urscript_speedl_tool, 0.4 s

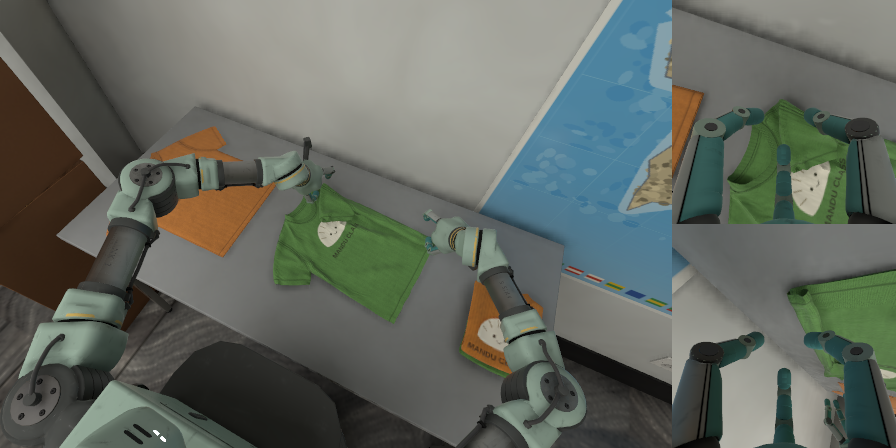R 292 789 489, -8 75 65, -99 4 -16, 52, tips 0 -34 147, 29 17 146, -29 17 147. L -33 790 646, 25 81 54, 88 -43 23, 52, tips 0 34 146, 29 -17 146, -29 -17 146. Base. Camera 888, 2 85 53, 100 -3 0

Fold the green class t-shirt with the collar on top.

speedl(in_tool([0.047, 0.057, -0.092, 0.15, 0.41, 0.41]), a=5) # right
rq_move(161) # right
set_thumb([0.000, 0.000, 0.000]) # right
set_index([0.000, 0.000, 0.000]) # right
set_middle([0.000, 0.000, 0.000]) # right
speedl(in_tool([-0.020, -0.050, -0.081, 0.27, -0.23, -0.07]), a=5) # left
rq_move(161) # left
set_thumb([0.000, 0.000, 0.000]) # left
set_index([0.000, 0.000, 0.000]) # left
set_middle([0.000, 0.000, 0.000]) # left
set_base([0.000, 0.000, 0.000])
